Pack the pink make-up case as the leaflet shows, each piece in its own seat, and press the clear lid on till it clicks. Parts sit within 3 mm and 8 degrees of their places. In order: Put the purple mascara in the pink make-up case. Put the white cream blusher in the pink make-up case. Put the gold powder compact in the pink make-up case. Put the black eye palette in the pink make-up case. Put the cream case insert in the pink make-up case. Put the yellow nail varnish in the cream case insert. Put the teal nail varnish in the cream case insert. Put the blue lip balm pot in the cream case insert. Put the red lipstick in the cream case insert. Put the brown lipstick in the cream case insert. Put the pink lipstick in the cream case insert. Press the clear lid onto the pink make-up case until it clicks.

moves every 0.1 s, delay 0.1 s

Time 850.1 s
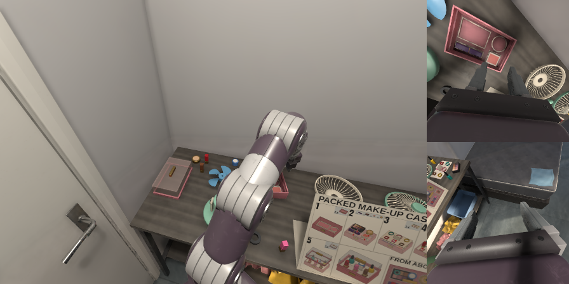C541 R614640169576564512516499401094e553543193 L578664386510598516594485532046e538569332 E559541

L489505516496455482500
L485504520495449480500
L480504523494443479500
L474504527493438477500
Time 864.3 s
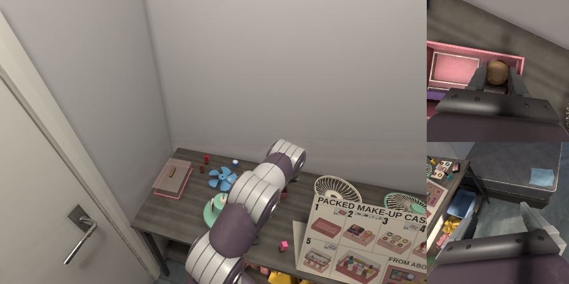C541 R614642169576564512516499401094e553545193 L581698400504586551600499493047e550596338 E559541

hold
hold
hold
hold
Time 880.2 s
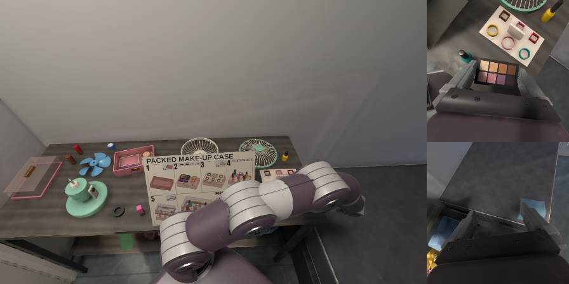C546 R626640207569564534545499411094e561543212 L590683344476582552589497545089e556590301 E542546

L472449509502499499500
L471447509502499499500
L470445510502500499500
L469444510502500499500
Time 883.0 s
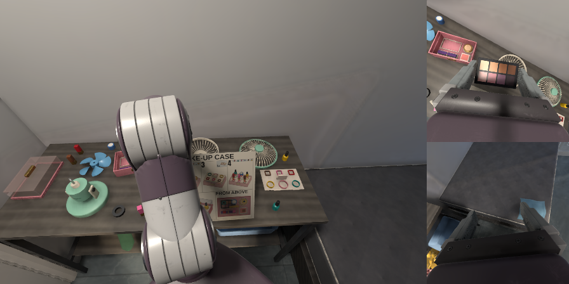C546 R626640207569564534545499411094e561543212 L456633390487572568595489530089e479549302 E542546

Re501499499 L441526517498502503500e468519535
L443525516497501503500e467520533
L445526515497501503500e464523532
L447529514497501502500e463527529
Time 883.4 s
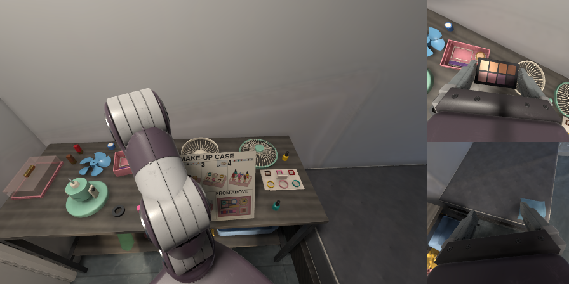C546 R626639207569564534545499411094e562543211 L436643396487574566596493528089e468555313 E542546

L449532514497501502500
L451537513496501502500
L455541512496501502500
L459543511497500501500
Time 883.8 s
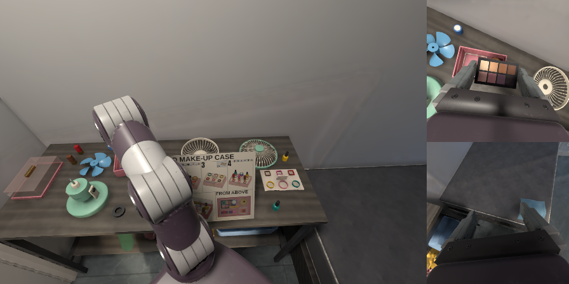C546 R626640207569564534545499411094e562543211 L415657403487578562597496525089e453567326 E542546

L464542510498500501500
L469538508498500501500
L474532506498500501500
L481525505498500501500
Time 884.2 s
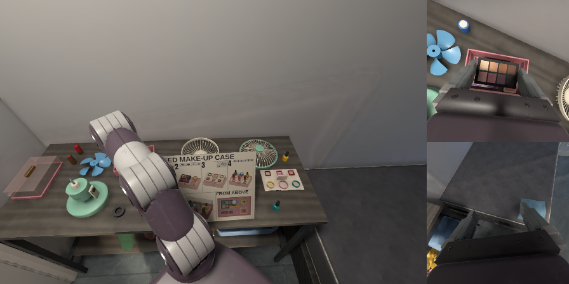C546 R626640207569564534545499411094e563543211 L400675407487581558597498525089e441583335 E542546

L486517504
L491511502
L495505501
L498501500500500500500
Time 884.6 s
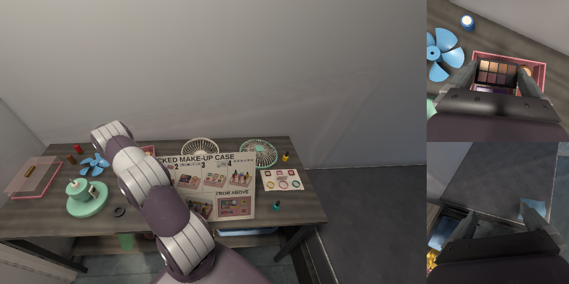C546 R626640207569564534545499411094e563543211 L393684409487582556597499525089e436593338 E542546

L500499500
hold
hold
hold
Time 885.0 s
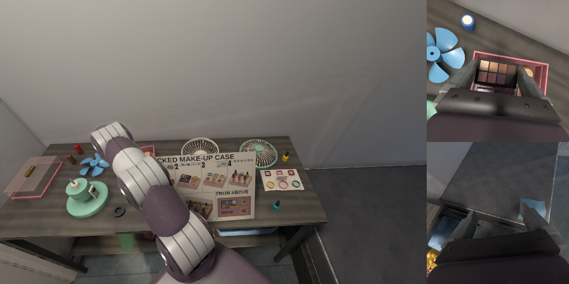C546 R626640207569564534545499411094e563543211 L393684410487582556597499525089e436594338 E542546

hold
hold
L503499499
hold
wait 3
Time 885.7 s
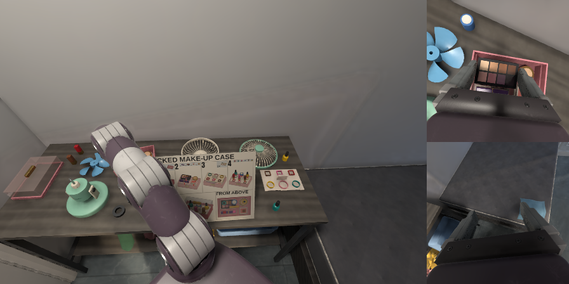C546 R626640207569564534545499411094e562543211 L393685409487582556597499524089e436593338 E542546

L501500502
L501503504500500501500
L500507503
L501510501
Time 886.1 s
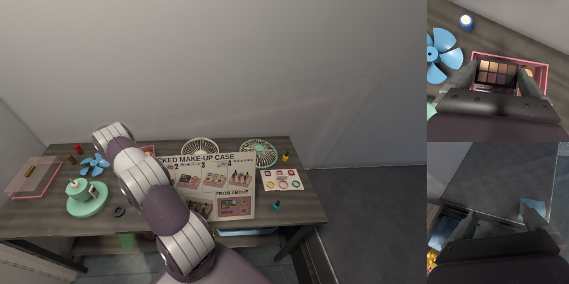C546 R626640207569564534545499411094e563543211 L393686411486582556597499524089e436594339 E542546

L501513499
L501514499
L501512499
L501507500
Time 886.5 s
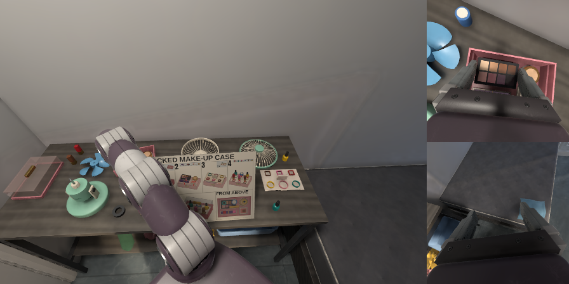C546 R626640207569564534545499411094e563543211 L393692411486582556597499525089e436600339 E542546

L501503499
hold
hold
hold
L500500500
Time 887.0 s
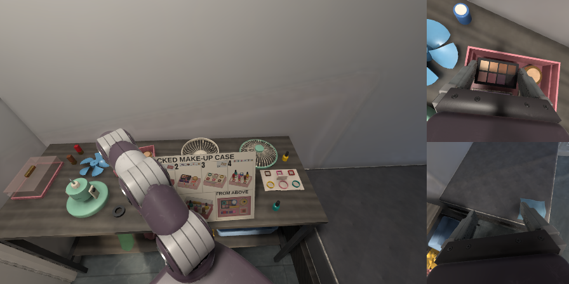C546 R626640207569564534545499411094e563543211 L393693411486582556597500524089e436601340 E542546

L499502500500499501500
L499504499
L500505499
L500505499
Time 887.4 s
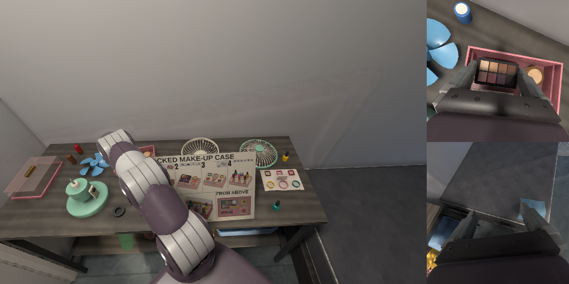C546 R626640207569564534545499411094e563543211 L393694411485582556597500525089e436602340 E542546

L501504499
L501502499
hold
hold
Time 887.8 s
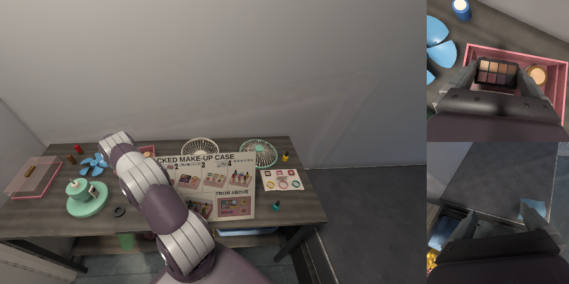C546 R626640207569564534545499411094e562543211 L392696411485582556597500525089e435604340 E542546

hold
L501499500500500500510
L501498500500500500503
hold
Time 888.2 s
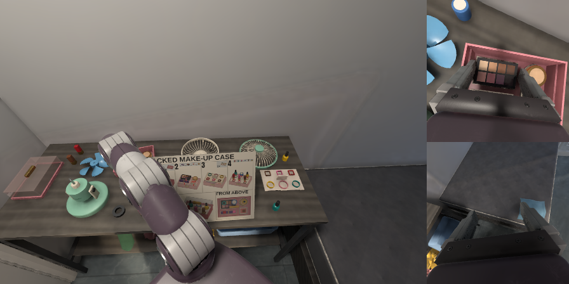C546 R626640207569564534545499411094e562543211 L392697411485582556597500525093e435604340 E542546

hold
hold
hold
hold
L501486500
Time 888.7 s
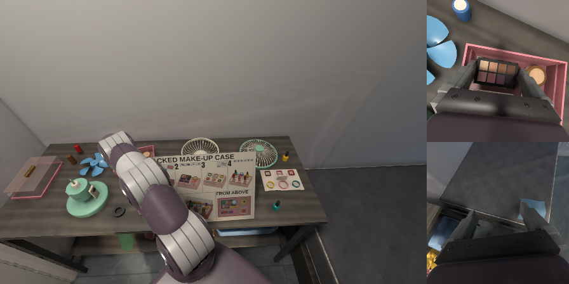C546 R626640207569564534545499411094e563543211 L393696411485582556597500525092e435604340 E542546

L502472500
L510460499500502500500
L521456497499505500460
L533458495499508500460
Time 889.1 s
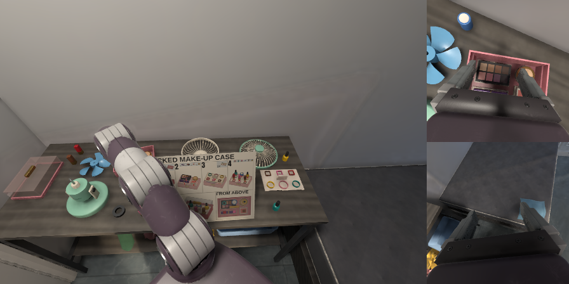C546 R626640206569564534545499410094e563543211 L395685410486582556597500524092e437595339 E542546

L542463494499511499460
L547466494498512499464
L547467494498512499500
L549468494498513499500
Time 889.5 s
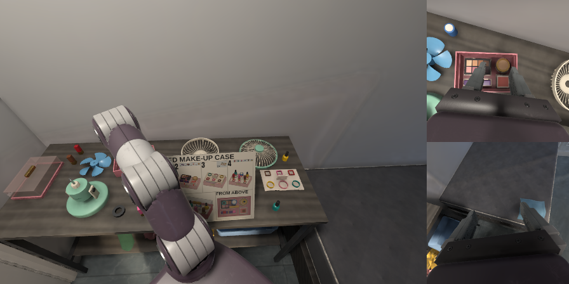C546 R626640207569564534545499410094e562543211 L411669408494582557600501509052e445578335 E542546

L550471493498514499500
L552474493498514500500
L555479492498514499500
L556481492498514499500
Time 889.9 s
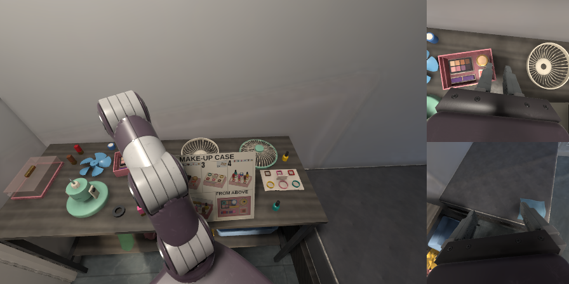C546 R626640207569564534545499410094e562543211 L435657404505584555599501488026e458563329 E542546

L556482492498515499500
L556482492498515500500
L556482492498515500500
L555481492498515500500
